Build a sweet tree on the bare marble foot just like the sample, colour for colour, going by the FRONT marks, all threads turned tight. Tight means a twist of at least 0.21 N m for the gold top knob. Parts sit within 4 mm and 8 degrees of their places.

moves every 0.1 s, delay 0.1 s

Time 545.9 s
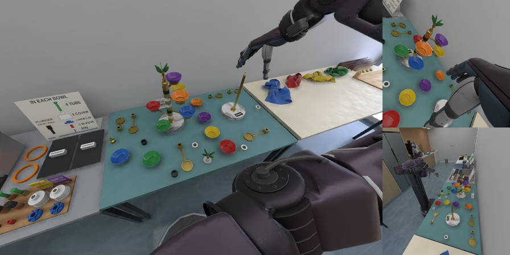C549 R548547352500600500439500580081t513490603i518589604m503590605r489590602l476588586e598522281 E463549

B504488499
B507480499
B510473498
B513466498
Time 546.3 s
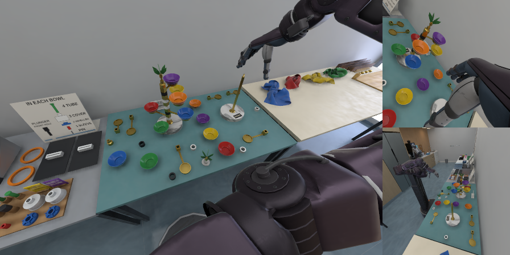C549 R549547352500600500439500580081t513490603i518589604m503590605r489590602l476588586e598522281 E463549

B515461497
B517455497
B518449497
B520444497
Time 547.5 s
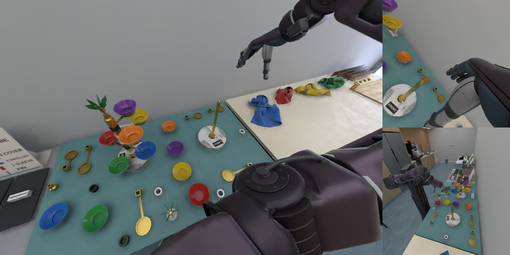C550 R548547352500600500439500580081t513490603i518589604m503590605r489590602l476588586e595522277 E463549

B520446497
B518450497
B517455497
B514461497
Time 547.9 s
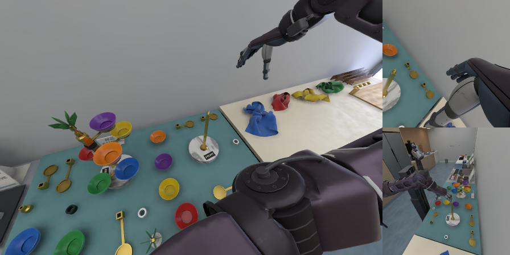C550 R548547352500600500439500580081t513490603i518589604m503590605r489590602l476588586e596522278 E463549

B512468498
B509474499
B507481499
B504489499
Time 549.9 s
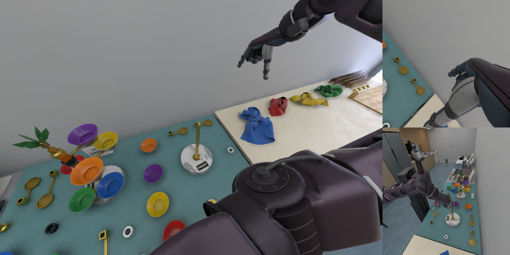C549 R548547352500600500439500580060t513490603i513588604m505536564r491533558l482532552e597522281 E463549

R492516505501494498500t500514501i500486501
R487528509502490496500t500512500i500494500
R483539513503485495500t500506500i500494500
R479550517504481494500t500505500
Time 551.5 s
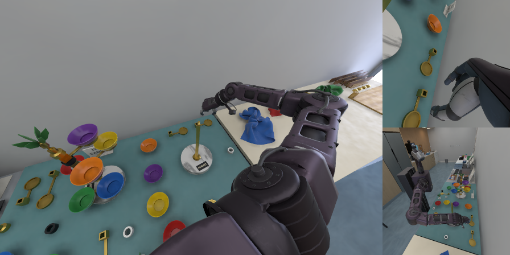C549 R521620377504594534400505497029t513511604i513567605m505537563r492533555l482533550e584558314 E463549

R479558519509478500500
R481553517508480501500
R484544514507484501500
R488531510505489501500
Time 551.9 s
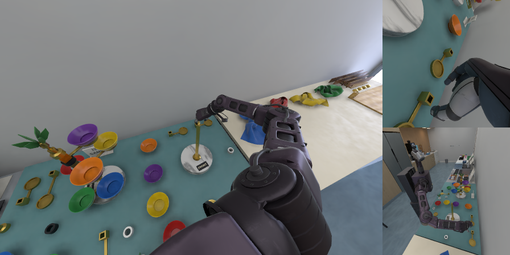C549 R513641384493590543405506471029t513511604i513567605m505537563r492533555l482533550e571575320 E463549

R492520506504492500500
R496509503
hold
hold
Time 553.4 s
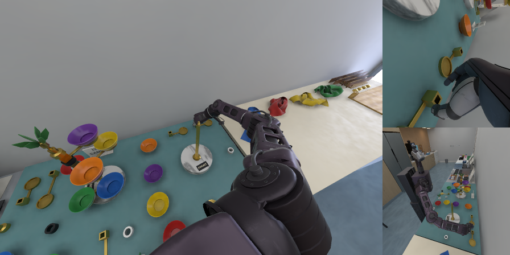C549 R510650388488588546408507462023t513515604i513563605m505536562r492533555l482533550e561584322 E463549

R497519509t500497500i500503500m500500501r500500501l500500501
R497516507500501500500m500500501
R497511504
R498507502
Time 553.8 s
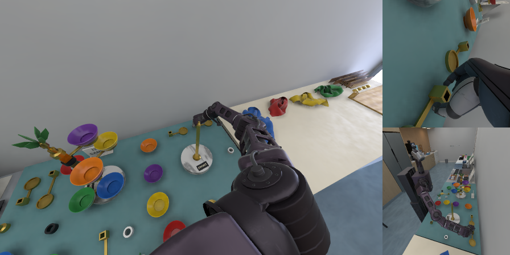C549 R509657391488588545407507463021t513516604i513563605m505536562r492534556l482533550e553589324 E463549

R499502501501500500500
hold
R500499499
hold
hold
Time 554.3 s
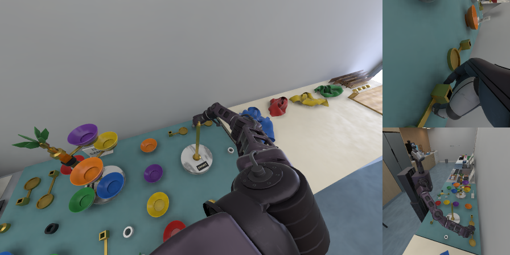C549 R509658392488588546407507463022t513515604i513563605m505536562r492534556l482533550e549590324 E463549

Rt500505500i500496500
hold
Ri500496500
Rt500503500i500496500
Rt500503500
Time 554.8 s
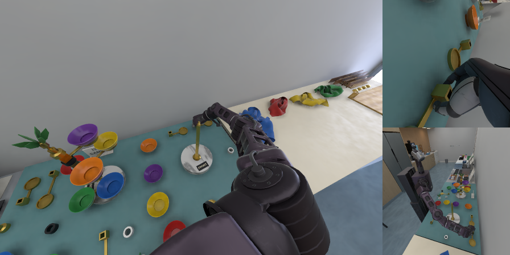C549 R509658392488588546407507463016t513520604i513560605m505536562r492534556l482533550e549590324 E463549

Rt500503500i500496500
Rt500503500i500496500
Rt500499500
Rt500511497i501489497m500500499r500500499l500500499
Rt502525491i503477491m500500497r500500497l500500498
Rt504535484i506469483
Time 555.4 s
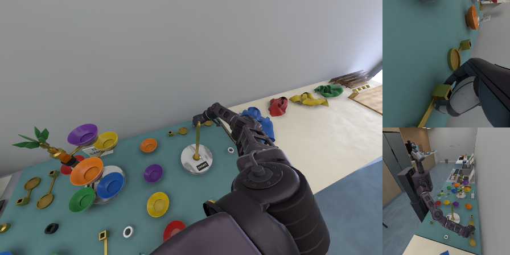C549 R509658392488588546407507463011t513522604i513555605m505536562r492534556l482533550e550590324 E463549

Rt504533484m500500497r500500497l501500498
Rt504534484i506468483m500500497l501501498
Rr500500498
Ri506468483m500500497r500500498l500500498
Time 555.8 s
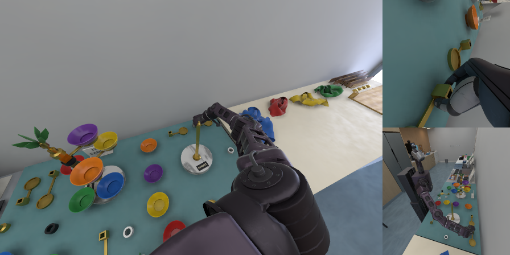C549 R509658392488588546407507463009t513524604i513554605m505537558r492534552l482534547e549590324 E463549

hold
Rt504534483m500500498r500500498l500500498
hold
R500496499m500501498r500501498l500501498
R499492499
R499484499
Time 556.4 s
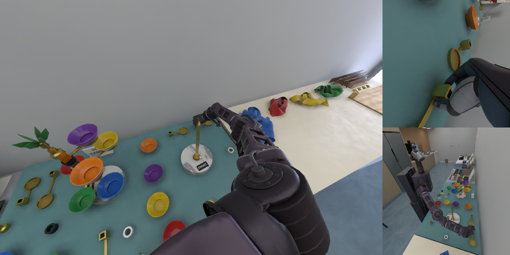C549 R509658392488588546407507463009t513524604i513554605m505537554r492534549l482534544e550590324 E463549

R500478499
R500474499r500501499l500501499
R500474499
R500479499
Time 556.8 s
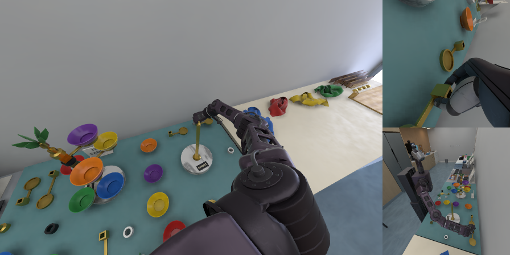C549 R509652392488588546407507463009t514524604i513554605m505538553r492535548l482535543e554587324 E463549

R500485498e508490502
R499492498
hold
hold
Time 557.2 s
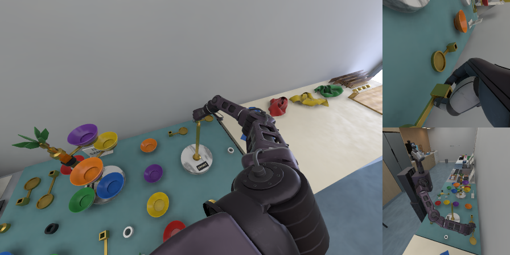C549 R509646392488588546407507463009t514524604i513554605m505537553r492535547l482536543e558583324 E463549

hold
B497502497
B489508490
B477516479
B465524468
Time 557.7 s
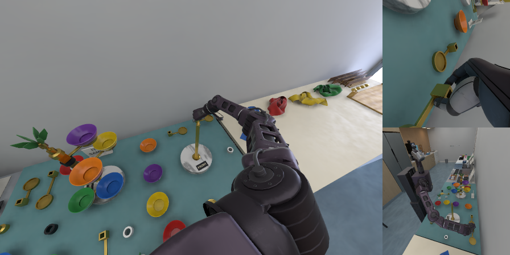C550 R509646391488588545407506463009t514524604i513554605m505537553r492535547l482536543e558583323 E463549

B456531459
B451536454
B449538452
B450536453
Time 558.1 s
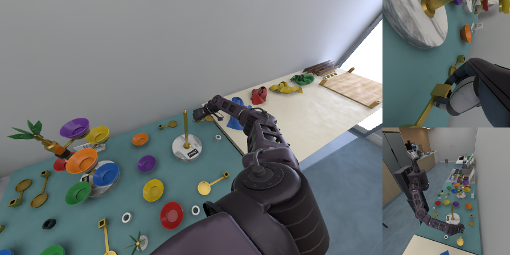C550 R509646391488588546407507463009t514524604i513554605m505537553r492535547l482536543e558583324 E463549

B455533457
B463526465
B473519475
B485510487
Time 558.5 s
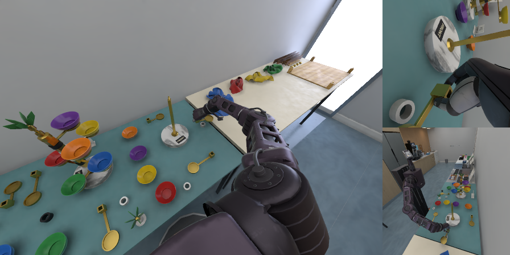C549 R509645392488588546407506463009t514524604i513554605m505537553r492535547l482536543e557583326 E463549

hold
hold
hold
Rt501534483r499501500
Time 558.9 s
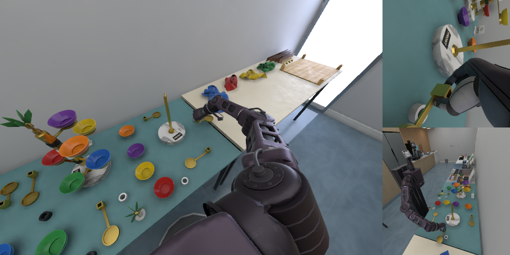C549 R509646392488588546407506463009t514524604i513554605m505537553r492535547l482536543e558583325 E463549

hold
hold
hold
R499499498
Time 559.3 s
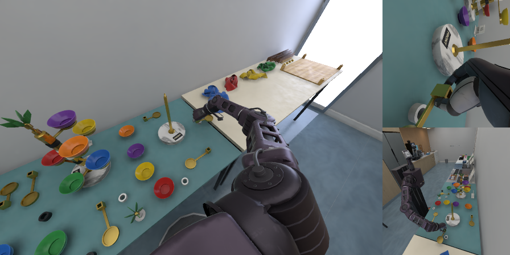C549 R509646392488588546407507463009t513524604i513554605m505537553r491536547l481536543e558583325 E463549

R498499491500499500500
R497499482500497500500
R494500467500494500500
R492501454500491499500
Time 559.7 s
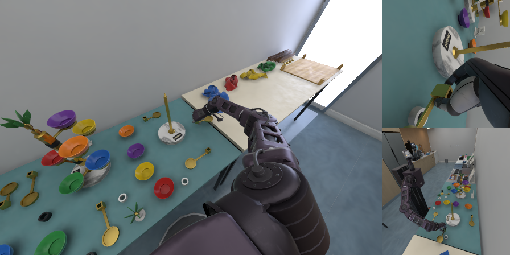C550 R508646389487588545408506462009t513524604i513554605m505537553r491536547l481536543e560583323 E463549

R488502440500489499500
R487503433500488500500
R487503434500488500500
R489503441500489500500
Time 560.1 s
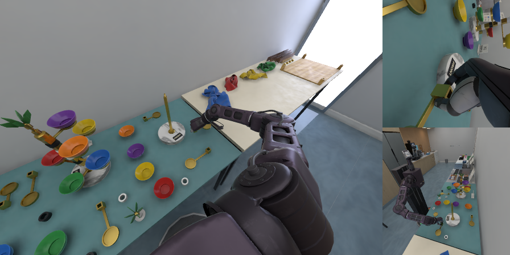C549 R505647370482588544413507451009t513524604i513554605m505537553r491536547l481536543e571579319 E463549

R491502456500491500500
R493501469499494500500
R496500484
hold
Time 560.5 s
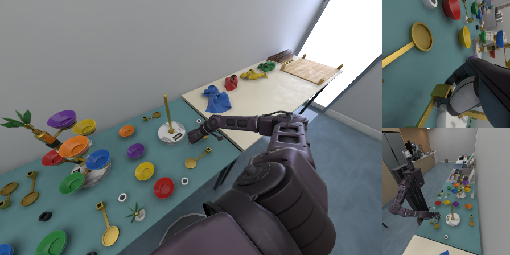C549 R501648351477588541420507441009t513524604i513554605m505537553r491536547l481536543e577577316 E463549

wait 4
R499499499
hold
hold
R499503499501500499500
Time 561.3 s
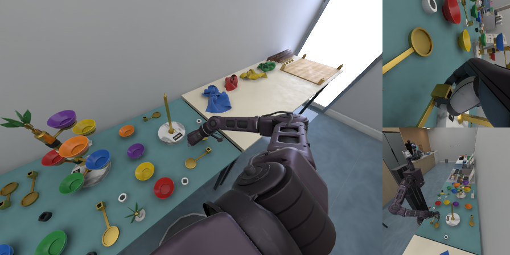C549 R501648351477588541420507440009t513524604i513554605m505537553r491536547l481536543e577577316 E463549

R499508499502500499500
R499515499503500499500
R499519498503500499500e495508500
R500519498503500499500e495508500
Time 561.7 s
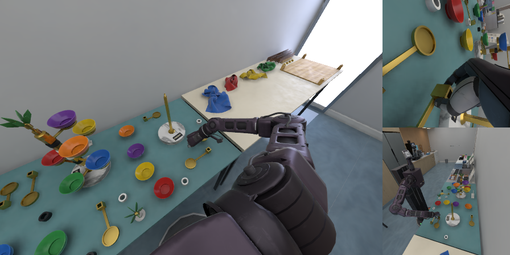C549 R501651351477588542420508440009t513524604i513554605m505537553r491536547l481536543e576578316 E463549

R500515499e495507501
R500510499
R499506499
R499502499
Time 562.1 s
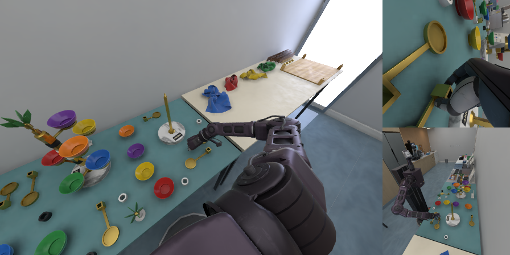C549 R501657351478587544420510440009t513524604i513554605m505537553r491536547l481536543e574581316 E463549

hold
hold
Rt502527489i504475489
Rt500510498i501491498
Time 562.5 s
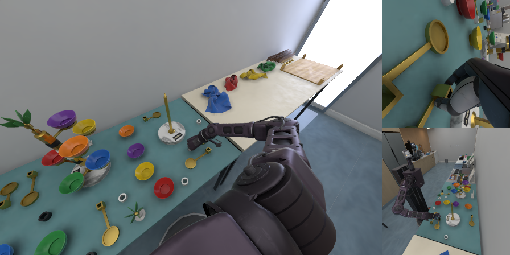C549 R501658351478587544420510440009t513524604i513554605m505537553r491536547l481536543e574582316 E463549

Rt500499500i500501500
Rt500497500i500503500
Rt500496500i500505500
Rt500485499i500514500m500499504r500498502l500499503
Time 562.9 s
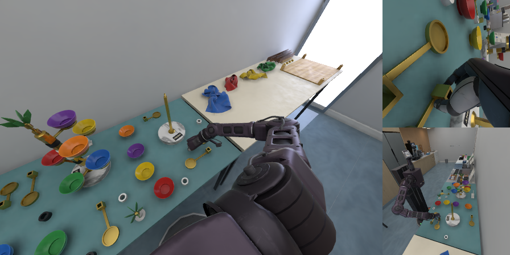C549 R501658351478587544420510441013t513522604i513557605m505537553r491536547l481536543e574582316 E463549

Rt500488500m500500505r501498503l501498504
Rt500492500i500506500m500500505r500499506l501497504
Rt500499500m500500505l501499503
Rr500500503l500500503
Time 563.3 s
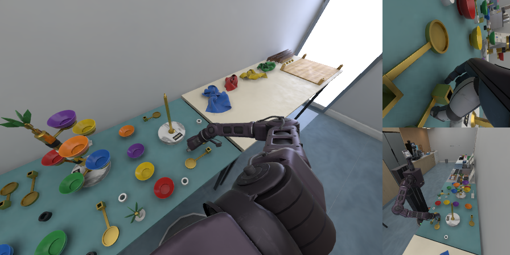C549 R501658351478587544420510441031t513509604i513569605m505537558r492534552l482533547e574582316 E463549

Rm500500503r500500502
hold
Rm500500501r500500501l500500501
Rr500500501
R499499499
R499495499
R500490499
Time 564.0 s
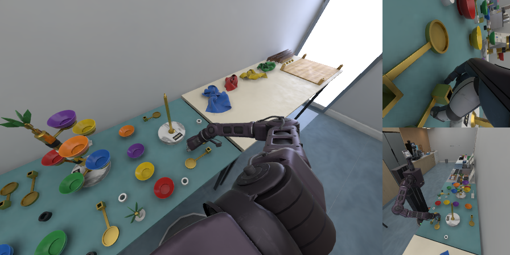C549 R501658351478587544420510441030t512510604i513568605m505537562r491534555l482533550e574582316 E463549

R499480498499500499500
R498471496496500498500
R494459491492501494500
R491450487488501491500
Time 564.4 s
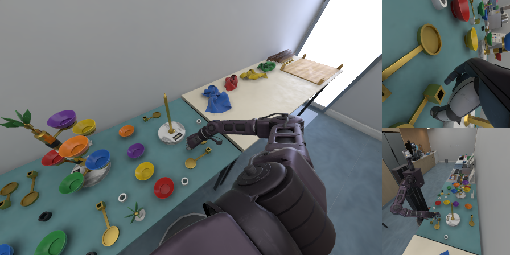C549 R500652350479588543420510440030t512510604i513568605m505537562r491534555l482533550e575578316 E463549

R487443481483502487500
R485441478479502485500
R484444477479502484500
R485451479481501486500
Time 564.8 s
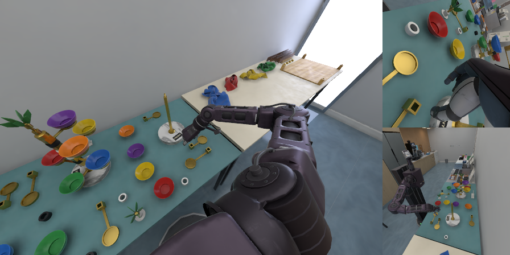C549 R497632344493596526420510440030t513510604i513568605m505537562r491534555l482533550e574571320 E463549

R489463484485501489500
R492475489489501493500e486494510
R496487494494501496500
hold
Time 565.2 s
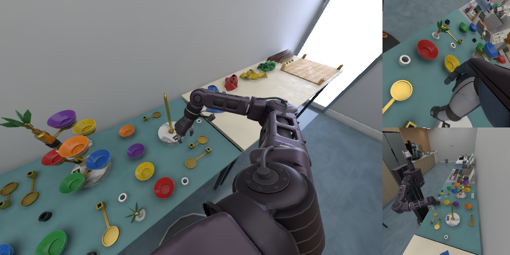C549 R494618337508599506421510440030t513510604i513568605m505537562r491534555l482533550e567570325 E463549

hold
hold
B501499500
B506493500
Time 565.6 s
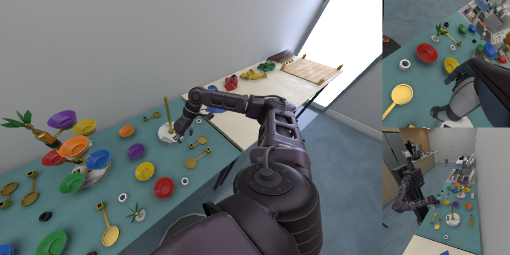C549 R493617336509599504421510440030t513510604i513568605m505537562r491534555l482533550e567570325 E463549

B514483499
B524471499
B533461499
B538456499
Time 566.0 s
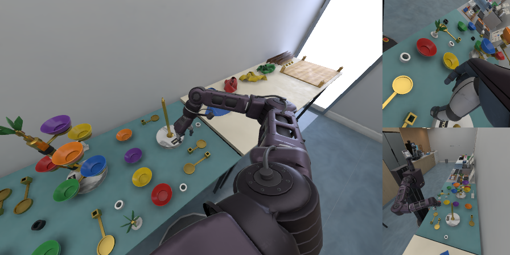C549 R494617337509599504421510440030t513510604i513568605m505537562r491534555l482533550e566570324 E463549

B538455499
B535458499
B528466499
B520476499
